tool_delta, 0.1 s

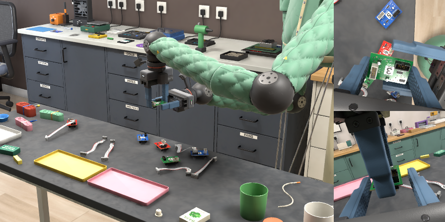R -32 562 1643, -79 0 -62, -62 0 79, 56. L -37 550 1636, 1 100 1, 79 -1 61, 59. Camera 1521, 0 34 94, 100 0 0

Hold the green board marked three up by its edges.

R501499500500500500500 L500500501500500500490
